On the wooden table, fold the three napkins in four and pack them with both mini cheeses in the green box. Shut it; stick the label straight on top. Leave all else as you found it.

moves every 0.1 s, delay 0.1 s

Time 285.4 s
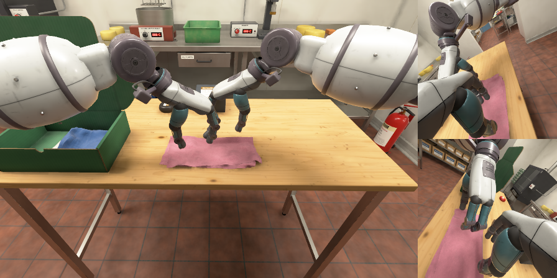C537 R508588380500600500406500534056t521520653i530596655m506596654e622541305 L487587360500600501406500466055t522480653i530404655m506404655e364547299 E500537

R486504500500488500500e486504510 L513505497499513500500
R488505500500488500500e487504509 L513504498500511500500
R488505500500489500500 L511504498500510500500
R490503500500491500500 L510504498500509500500e511501508
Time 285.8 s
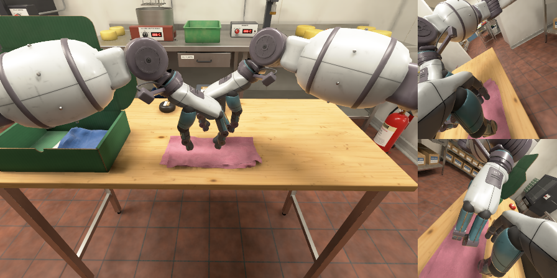C537 R503589380500600500401500515056t521520653i530596655m506596654e616543309 L493589358500600500401500485055t522480653i530404655m506404655e370550303 E500537

R491503500500493500500 L508504499500507500500
R493502500500494500500 L507502499500506500500
R494502500500495500500 L506502499500505500500
R495502500500497500500 L504502500500504500500
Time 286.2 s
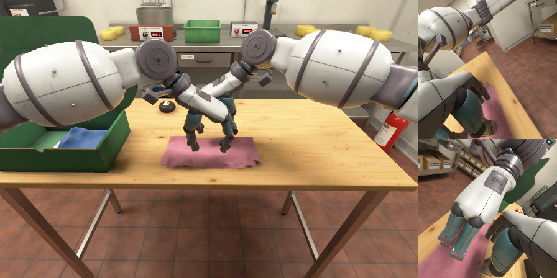C537 R499591380500600500400500503056t521520653i530596655m506596654e611545312 L496590358500600500400500497055t522480653i530404655m506404655e373551306 E500537

R498501500500498500500 L502501500
R499500500
hold
hold
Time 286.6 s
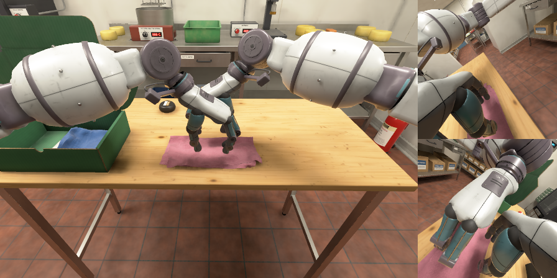C537 R497591380500600500400500500056t521520653i530596655m506596654e609546313 L498590358500600500400500500055t522480653i530404655m506404655e375551307 E500537

R500503500 L500504500
R500507500 L500508501
R500513500 L500512500
R500516500 L500515500
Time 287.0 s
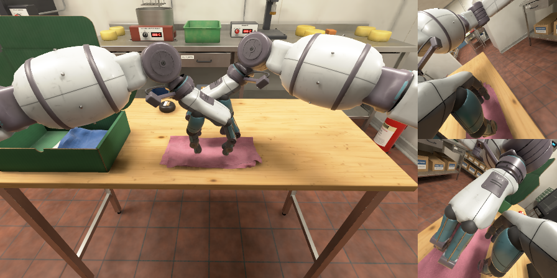C537 R497593380500600500400500500056t521520653i530596655m506596654e609547313 L498593358500600500400500500055t522480653i530404655m506404655e375552307 E500537

R500517500 L500517500
R500516500 L500517500e500506499
R500513500 L500513500e499503499
R501509500 L499509500
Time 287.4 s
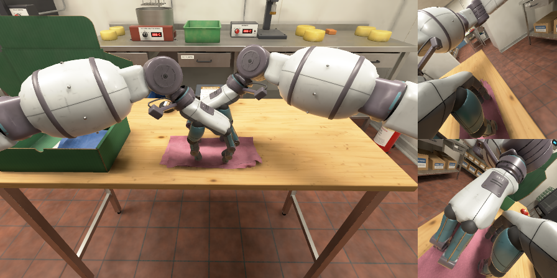C537 R497600380500600500400500500056t521520653i530596655m506596654e609550313 L498600358500600500400500500055t522480653i530404655m506404655e375556306 E500537

hold
R500503500
Re500497500
hold
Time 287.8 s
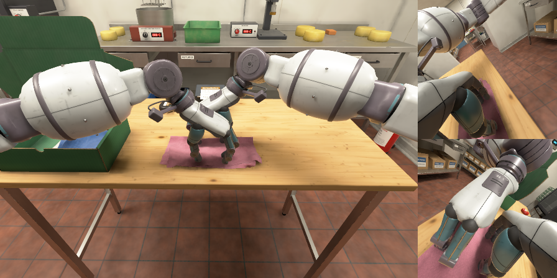C537 R497601380500600501400500500056t521520653i530596654m506596654e609551313 L497600358500600500400500500055t521480653i530404655m506404655e374556306 E500537

hold
Rt501503500i500498500m500498500 Lt500498500i500502500m500502500
Rt501506500i500495500m500495500 Lt500495500i500505500m500505500
Lm500505500
Rt500505500i500495500m500495500 Lt500495500i500505500m500505500
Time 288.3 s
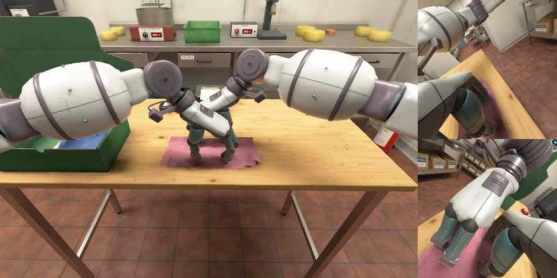C537 R498601380500600501400500500051t521522653i530593654m506593654e609551313 L497601358500600500400500500051t521478653i530406655m506407655e374556306 E500537

Rt500505500i500495500m500495500 Lt500496500i500506500m500505500
Ri500495500m500495500 Lt500496500m500505500
Rt500505500i500495500m500495500 Lt500495500i500506500m500505500
R500504501t500505500i500495500m500495500 Lt500495500i500506500m500505500
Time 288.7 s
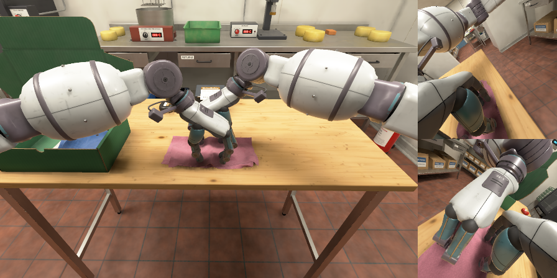C537 R498601380500600501400500500043t521525654i530589655m506588654e609550313 L497601358500600500400500500042t521475653i530411655m506412655e374556306 E500537

Rt500505500i500495500m500495500 Lt500495500i500506500m500505500
Rt500506500i500495500m500495500 Lt500495500i500506500m500505500
Rt500506500i500495500m500495500 Lt500495500i500506500m500505500
Rt500507499i500495500m500495500 Lt500494500i500506500m500505500
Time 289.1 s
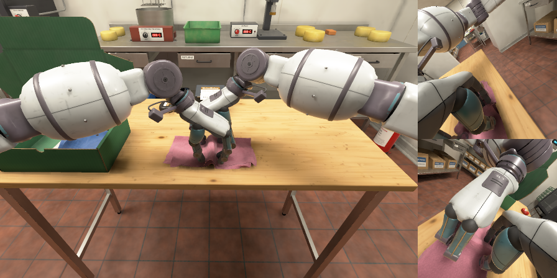C537 R498601380500600501400500500034t521528654i530583655m506582654e609550313 L497601358500600500400500500032t521470654i530417655m506419655e374556306 E500537

Rt500507499i500495500m499495500 Lt500494500i500506500m500505500
Rt501507499i500495500m499495500 Lt500494500i500507500m500505500
Ri500495500m500495500 Lt500494500i500507500m500506500
Rt500504500i500495500m500495500 Lt500494500i500507500m500506500
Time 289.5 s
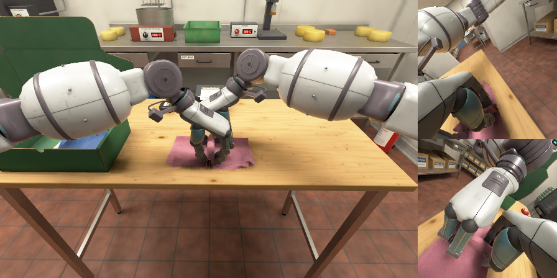C537 R497601380500600500400500500019t521536653i529577655m505575655e609551313 L497600358500600500400500500017t521463654i530425655m506426655e374556306 E500537

Rt500503500i500495500m500495500 Lt500494500i500507500m500506500
Rt500503500i500495500m500495500 L500504501t500493499i500507499m500506499
Rt500504500i500494500m500495500 Lt500493499i500508499m500506499
Rt500504500i500494500m500495500 Lt500494500i500507499m500505500
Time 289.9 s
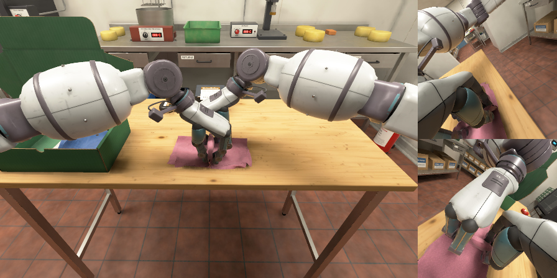C537 R497601380499600500400499500010t522540653i529571655m506569655e609551313 L498601358500600500400500500002t521456653i530433655m506433654e375556306 E500537

Rt500504500i500494500m500495500 Lt500495500m500504500
Rt500504501i500494500m500494500 Li500501499m500505500
Rt500505500i500493499 Lt501486495i499511496m500505497
Rt500506500 Lt503474490i499520492m501509495
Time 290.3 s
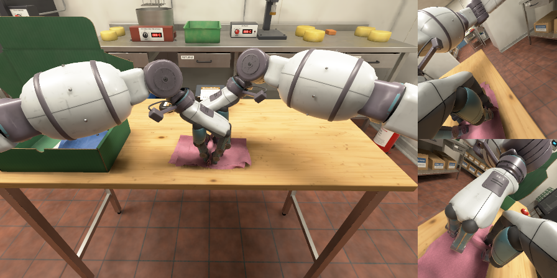C537 R497601380499600500400499500000t522544654i529565656m506563655e609551313 L498600358500600500400500500000t521454654i530435655m506436656e375556306 E500537

Rt500503499i500496499 Lt505464484i499526489m501512493
Rt501515495i500489496m501494497
Rt502527490i499481492m501490495 Lt505465485
R501504501t504536485i498475489m501488494
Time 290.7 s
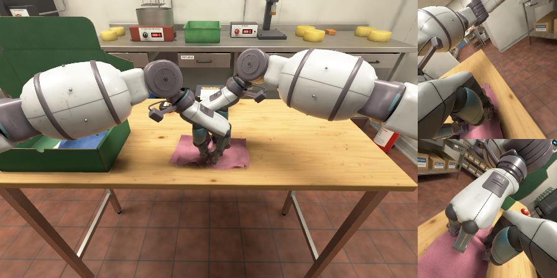C537 R497601380500600501400500500000t522544654i530563655m506561655e609551313 L498601358500600500400500500000t519453654i529436655m505438654e375556306 E500537

Rm501489494 Li499525489
hold
Lt506464485
hold
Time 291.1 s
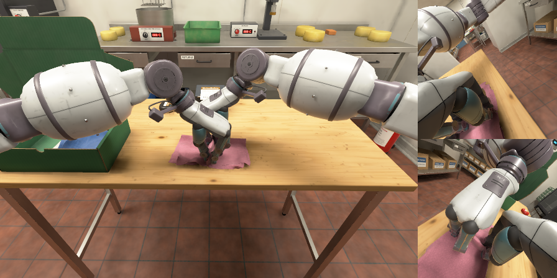C537 R497601380500600501400500500000t522545654i531562655m506559654e609551313 L498601358500600500400500500000t519454654i530437655m504438654e375556306 E500537

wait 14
R501501501 L500501500
R501498501 L500497500
R500493501 L500492499
R500488501 L500488499
R500483500 L500484499
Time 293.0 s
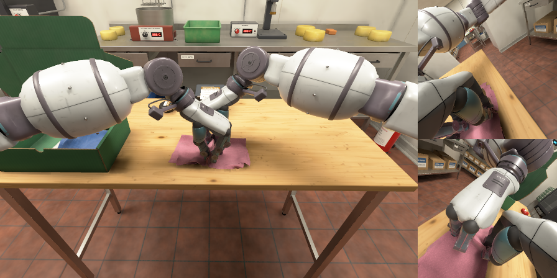C537 R497600380500600500400500500000t522545654i531562655m506559654e609550312 L498599358500600500400500500000t519454654i530437655m504438654e375555306 E500537

R500481501 L501481500
R499479501 L501479500
R499478501e498487502 L500479500e501488502
R499478501e498485502 L500479500e501487502
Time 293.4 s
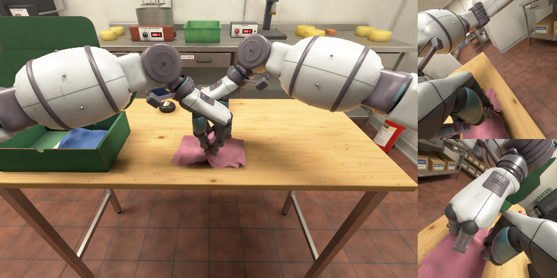C537 R497591380500600500400500500000t522545654i531562655m506559654e609545313 L498590358500600500400500500000t519454654i530437655m504438654e375551307 E500537

R499478501 L500478500e501488502
R498478501 L499479500e502490502
R497479502 L498479501e501490501
R496479502 L497479501e501490501
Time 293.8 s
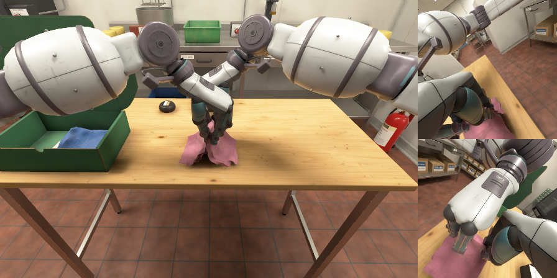C537 R496582380500600500400500500000t522545654i531562655m506559654e608540314 L497581358500600500400500500000t519454654i530437655m504438654e376546308 E500537

R496479502 L497479502e501490501
R496479502 L497479502e501490501
R496479502 L496479502e501490501
R495480502 L496480502e500491500
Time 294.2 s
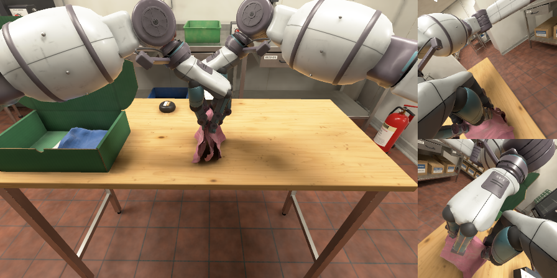C537 R495574381500600500400500500000t522545654i531562655m506559654e606537315 L496573359500600500400500500000t519454654i530437655m504438654e376543308 E500537

R494481503 L496481502e500491500
R494484502 L496484502e500492500
R496487502 L496487502
R498489502 L497489501
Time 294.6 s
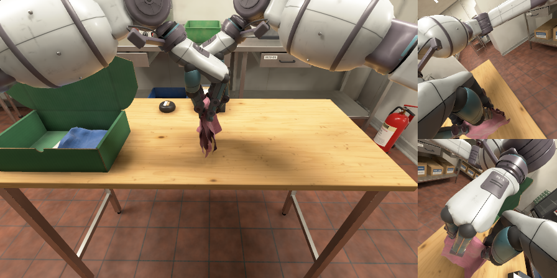C537 R492565382500600500400500500000t522545654i531562655m506559654e602532316 L494564360500600500400500500000t519454654i530437655m504438654e376539308 E500537

R498493501 L498493500
L499497500
hold
hold
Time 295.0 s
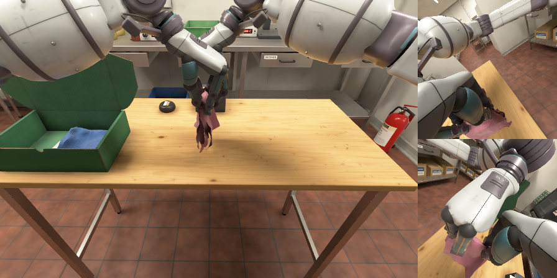C537 R492562382500600500400500500000t522545654i531562655m506559654e602531317 L494562360500600500400500500000t519454654i530437655m504438654e376538308 E500537

hold
hold
R498500500 L497500500
R495500500500501500500 L495500500
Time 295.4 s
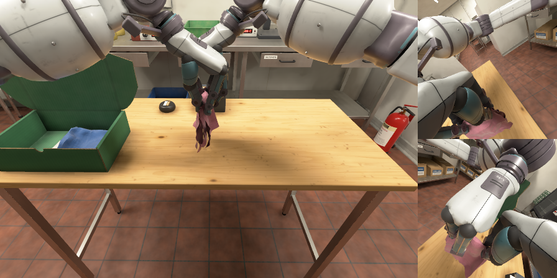C537 R492562382500600500400500500000t522545654i531562655m506559654e601531317 L493562360500600500400500500000t519454654i530437655m504438654e376538308 E500537

R492500500501501500500 L492500500
R490500500501501500500 L490500500501500500500
R489500500501502500500 L488500501
R487500501502502500500 L486500501501500500500
